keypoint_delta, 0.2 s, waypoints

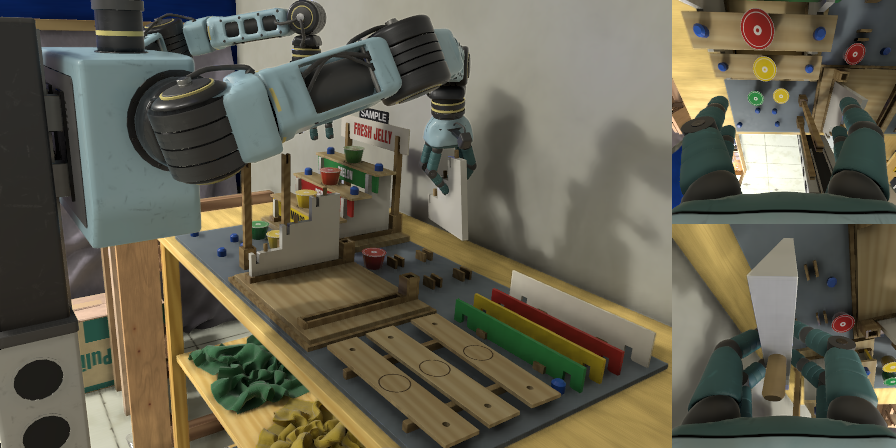R 219 278 1106, 11 98 17, -97 14 -19, 4, tips 19 -10 130, 19 11 131, -19 10 131, -19 -11 131. L -59 208 1268, 0 100 0, 55 0 -84, 112, tips 19 66 131, 19 -66 131, -19 -66 131, -19 66 131. Base. Camera 477, 1 31 95, 100 -3 0

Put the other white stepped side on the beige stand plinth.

R476474470480504494493502483t500526484i500460469m500461469r500538471 L500500500500500500500500500 B500500500
